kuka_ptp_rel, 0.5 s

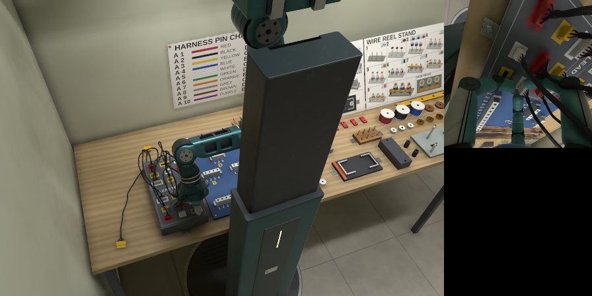R joints -87 -16 103 27 -91 89, 72 183 836, 21 -6 -97, 98 -3 22, 19, tips 0 -13 136, 18 10 140, -17 10 140. Torso joints 828. Base. Camera -630 386 1924, 61 -26 -75, -38 -93 2

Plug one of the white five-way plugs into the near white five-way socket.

PTP_REL {A1 -0.07, A2 -2.50, A3 1.13, A4 -0.74, A5 4.73, A6 -2.16}
GRIP(3.6)
